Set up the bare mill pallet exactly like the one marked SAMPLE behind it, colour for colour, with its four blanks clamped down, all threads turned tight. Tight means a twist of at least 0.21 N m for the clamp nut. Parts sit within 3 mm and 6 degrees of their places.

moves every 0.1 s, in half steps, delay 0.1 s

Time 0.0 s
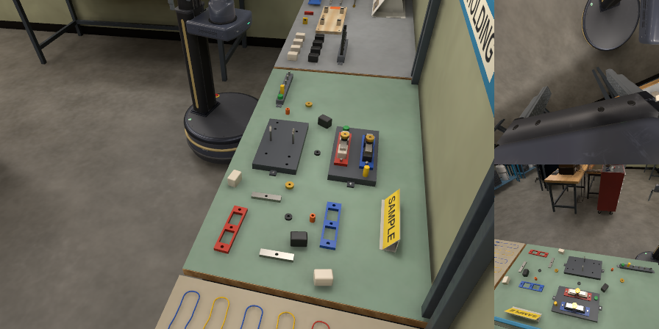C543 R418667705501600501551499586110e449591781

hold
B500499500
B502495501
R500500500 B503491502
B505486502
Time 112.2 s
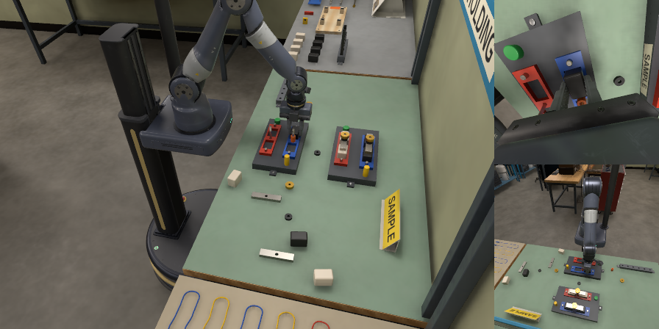C543 R534735542499600500596501472031e489605548

R498500498500500500509
hold
R498498500
R498490500
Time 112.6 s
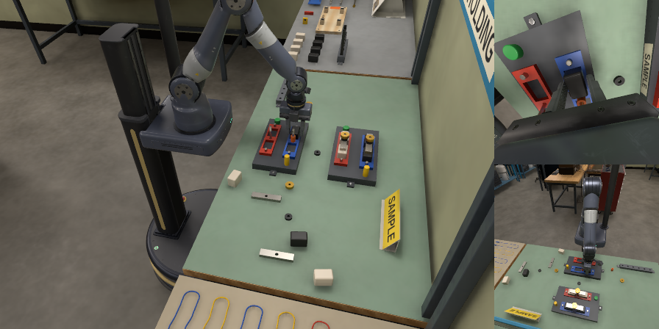C543 R534735542499600500596501472040e490605547

R498472500
R498468500
R498478500
R498480510500502500500
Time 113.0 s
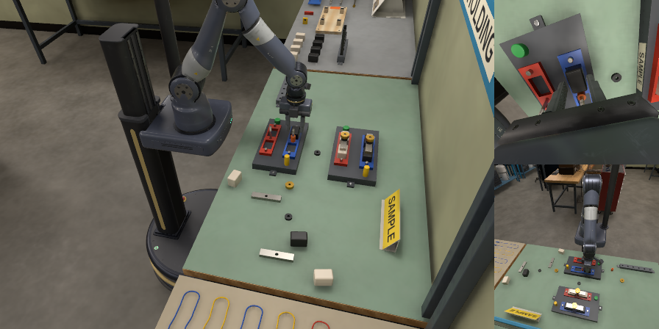C543 R534731542499600500596501472040e486602548

R499468526500506498500
R496466554500512498497
R494470584500516498500
R492482600500520500497
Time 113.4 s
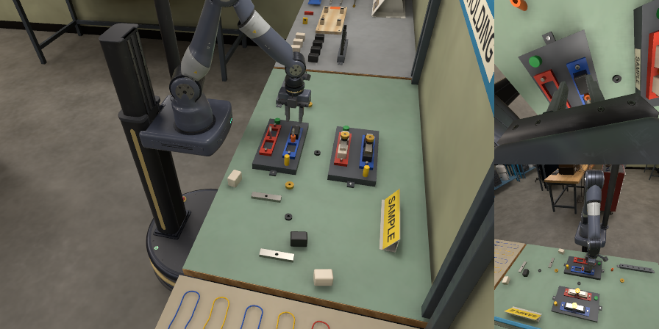C543 R533724551500600500594500466037e481599551

R492494604502522500500
R493506606502522500500
R494516604502522500500
R494530598502520500500
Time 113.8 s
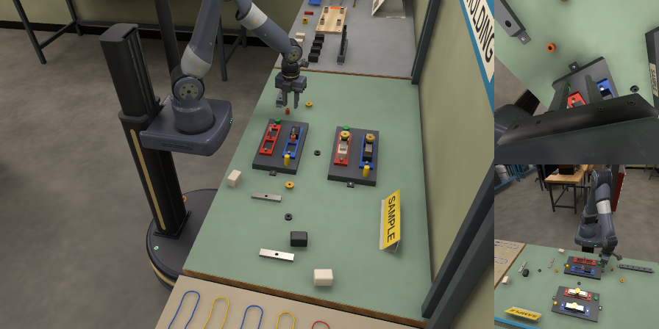C543 R532724574500600499587500451034e479599561

R496544586502518500500
R495548560502512500500
R497542532502508500500
R500528510
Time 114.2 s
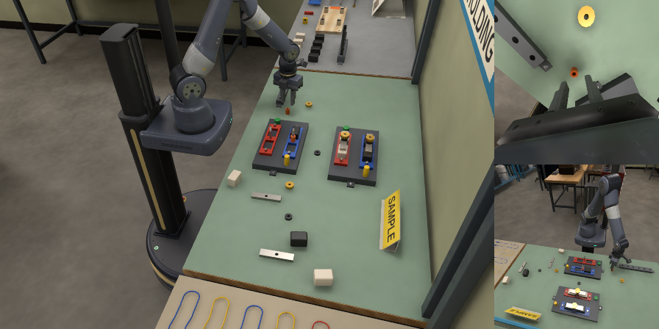C543 R531733590500600499581500442034e485604572

R500512502
hold
hold
R498498498
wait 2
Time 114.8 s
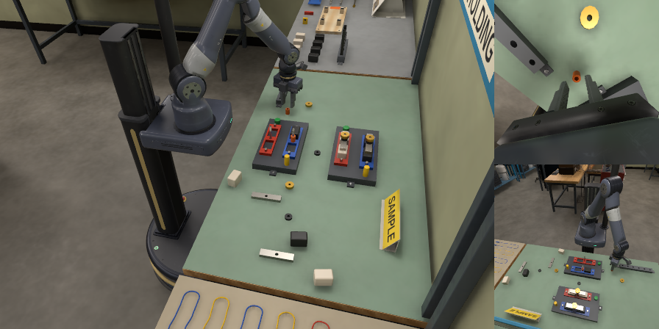C543 R531736591500600500581500441034e488606573

R498498496
hold
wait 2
R498514498
R496528498
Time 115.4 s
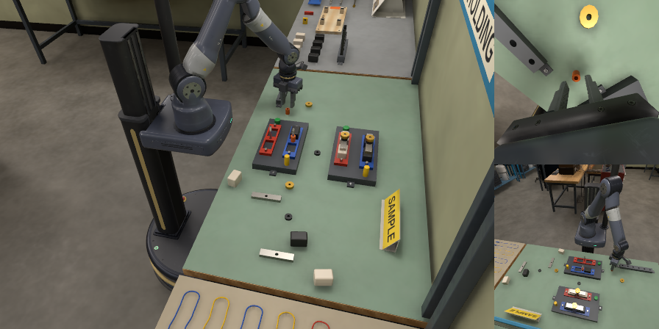C543 R531736591500600500581500441034e488606573

R496534498
R498532500
R500526500
R500514498
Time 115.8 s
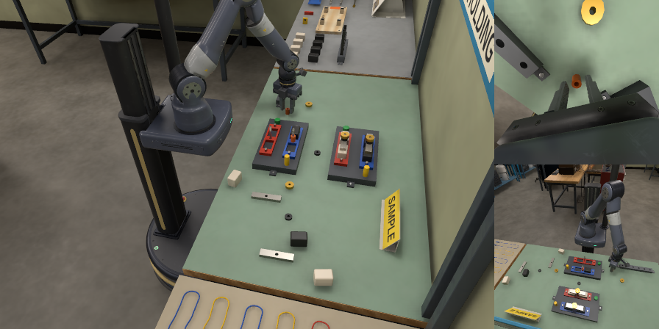C543 R531744591500600500581500441034e493610576

R498506498
hold
hold
R498498498500500498475
hold
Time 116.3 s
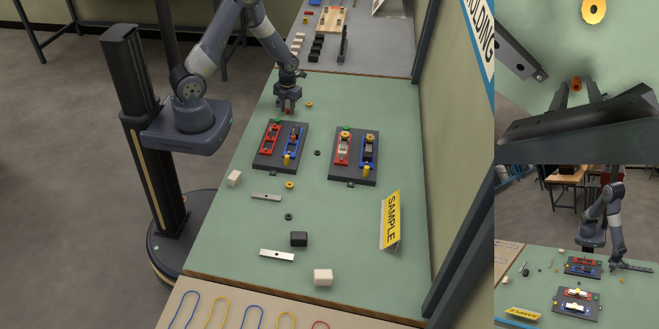C543 R531745591500600500581500441034e494611576

hold
hold
hold
hold
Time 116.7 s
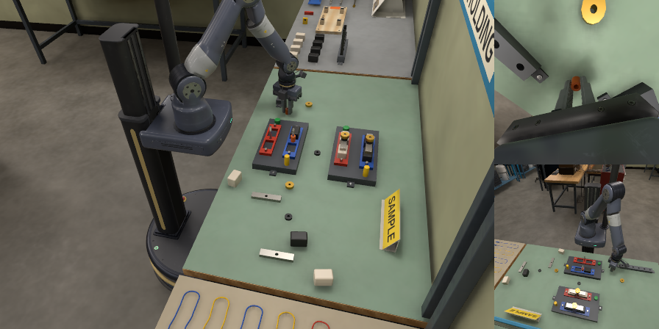C543 R531745591500600500581499441017e494611576

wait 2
R498482494
R495462488500502500500
R487442469500504500500
R478430451500506500500
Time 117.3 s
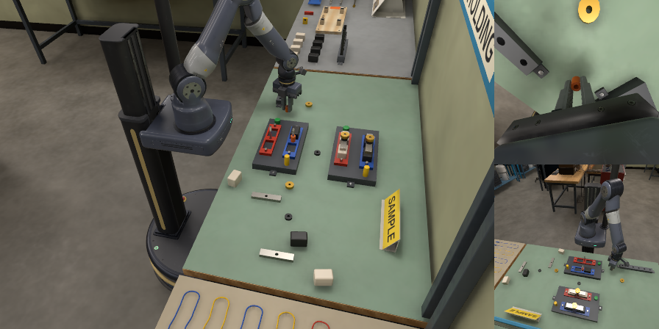C543 R530739589500600500580499440017e491608574

R473428435500508500500
R471436429500508502500
R469440425500508502500
R467444423498508500500
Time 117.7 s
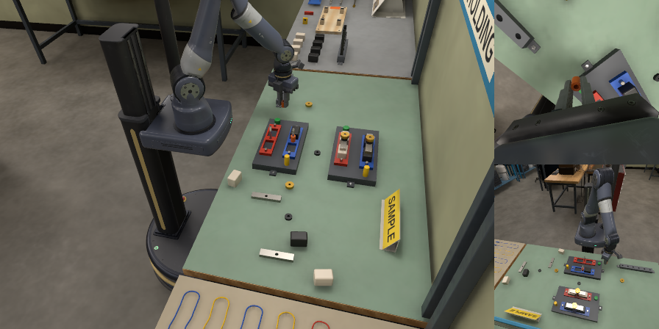C543 R525724575500600500576500436017e477598564

R467450421498508500500
R466454414500508502500
R466462412500508502500
R464470412498508500500
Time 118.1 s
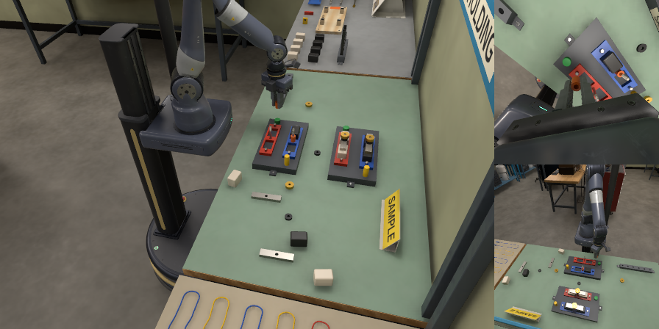C543 R518713557500600501572500431017e462592555

R467486419498506500500
R471502427498504502500
R482518451
R491524478
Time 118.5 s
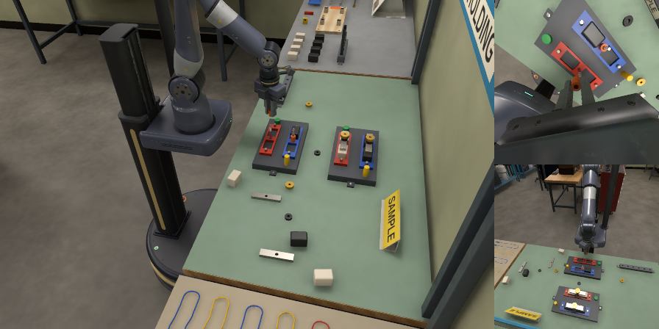C543 R511711541500600501569500428017e454590551

R498518492
hold
hold
hold
hold
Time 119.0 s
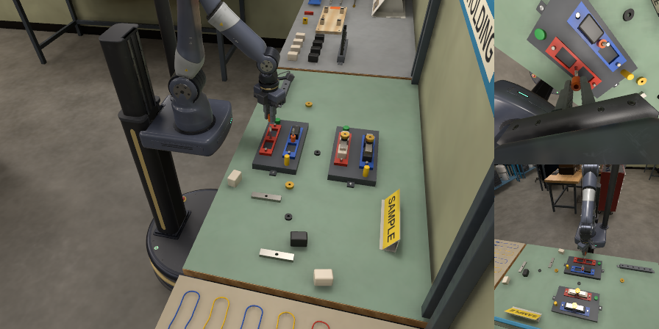C543 R511714539500600500569500428017e457591550

hold
R500500500
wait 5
R498508500
R496518498
R498520498
R498518498
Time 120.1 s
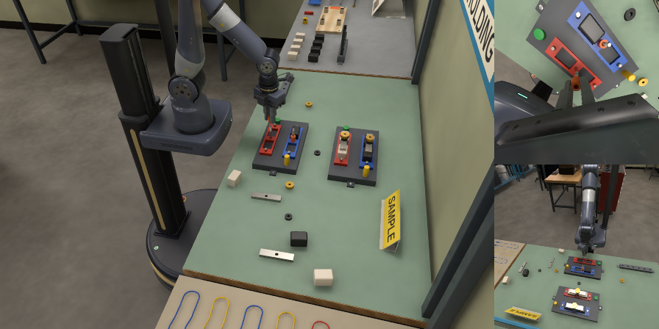C543 R511716539500600500569500428017e459591550

R498516500
R500512500
R500510500
R498510500
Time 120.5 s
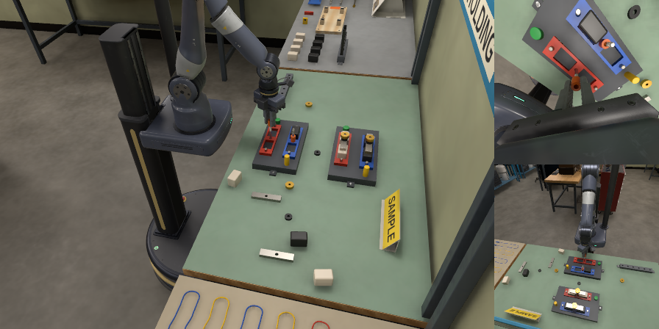C543 R511720539500600500569500428017e462592549

R498512500
R500516498
R500522498
R500528500
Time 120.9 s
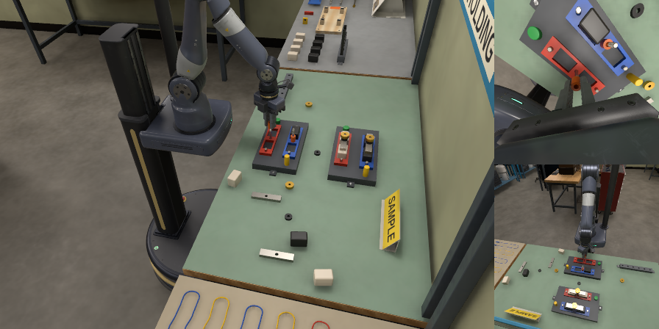C543 R510723539500600500569500428017e465593548

R498530500
R498530500
R498530500
R500528500
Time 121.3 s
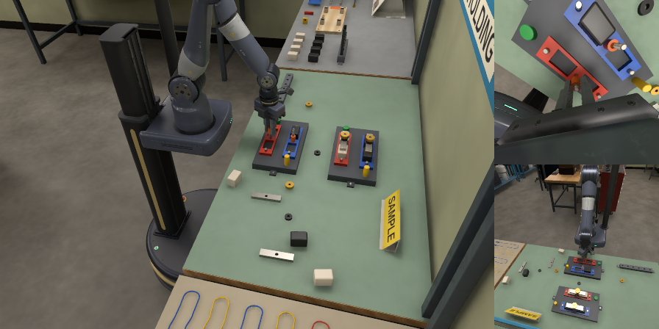C543 R510730539500600500569500428017e472596547

R500522500
R498518500
R498510500
hold
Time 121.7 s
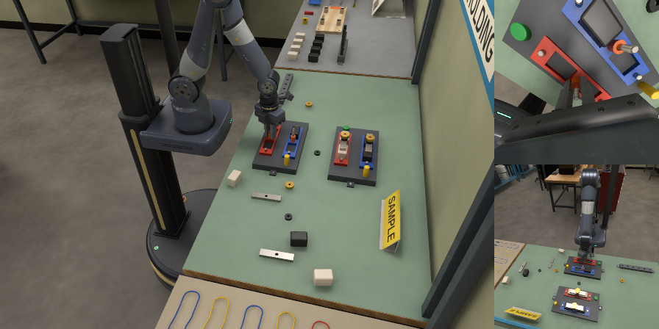C543 R510735539500600500569500428017e478598546

hold
R500500500502500500510
R500500500502500500509
hold
hold
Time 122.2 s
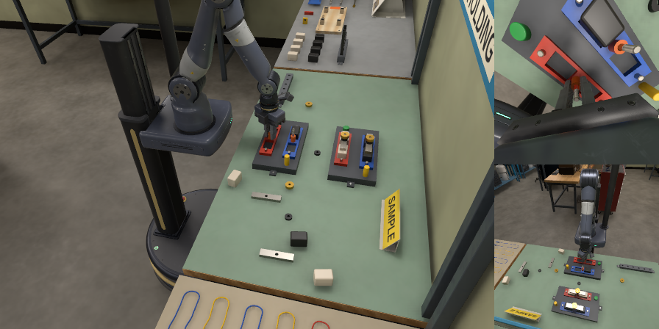C543 R510735539500600501569501428017e478598545

hold
hold
R498500498
R498500498
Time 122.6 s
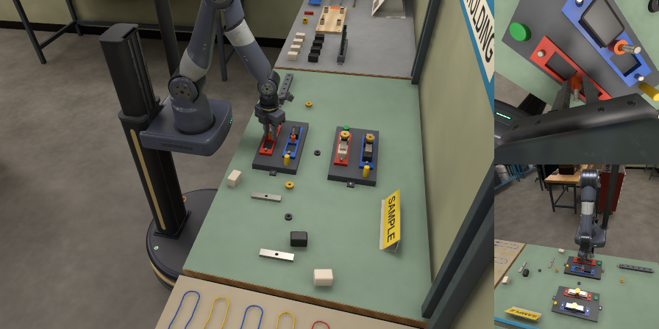C543 R511735539500600501569501428026e478598546

R498490500
R498472500
R498468500
R500482500
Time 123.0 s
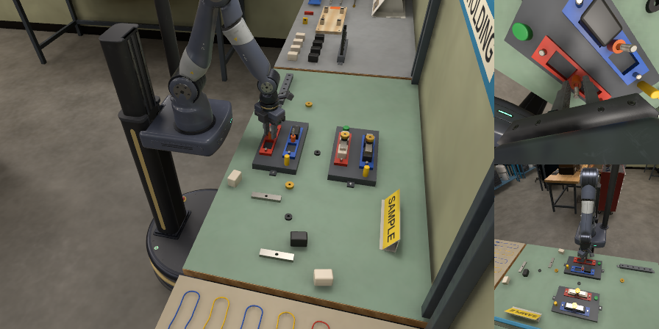C543 R510733539500600501569501428026e475597546

R500476496498502500500
R500444490498506500500
R501424470500510498507
R505424440500514500500
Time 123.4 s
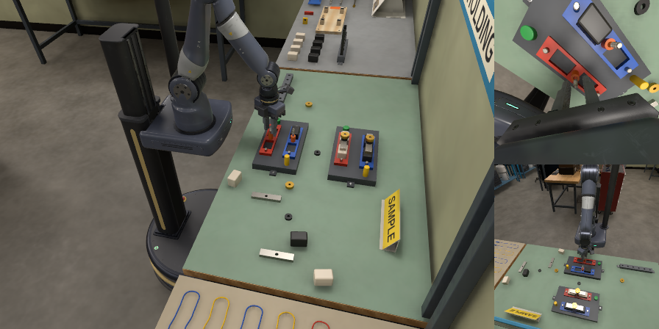C543 R511725538500600500568500427026e467594548

R508440414500518500509
R510460402500520500500
R513476392500522502507
R513488390498522502500
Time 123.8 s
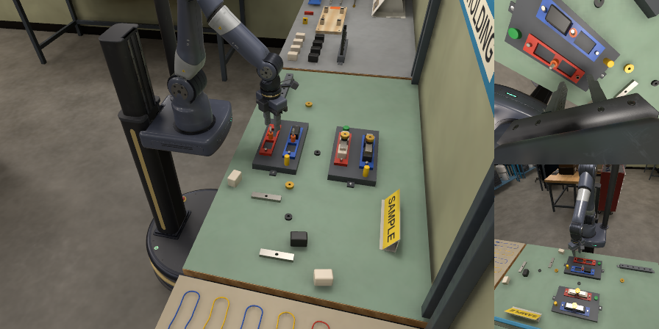C543 R513711522501600500558500419041e458592545

R513496388498524500500
R511500390500524500500
R511506390500524500500
R513510388498524500500
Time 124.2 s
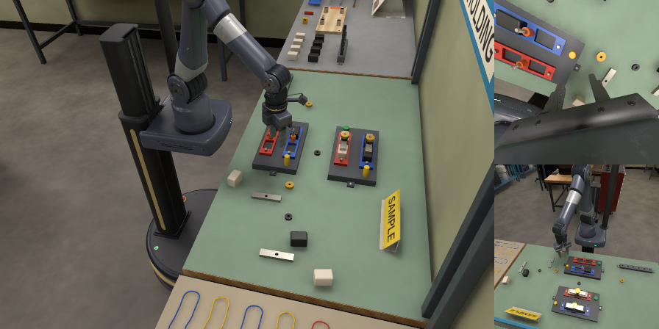C543 R515710498500600501543501410048e464595535

R513514390498526500500
R513516392498526500500
R511520392498524500500
R511524392498524500500
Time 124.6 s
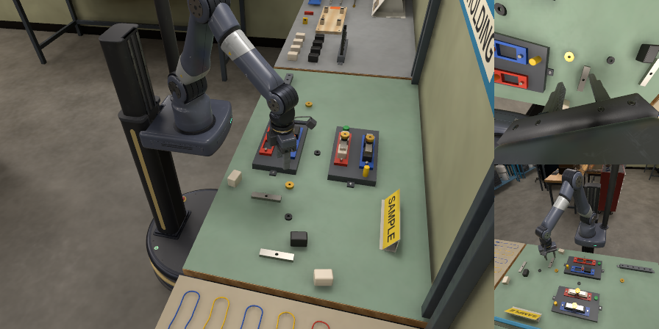C543 R519712474501600501525500403048e471601521

R513526394500524500500
R512528396500524500500
R512532396498522500500
R510536398498520500500
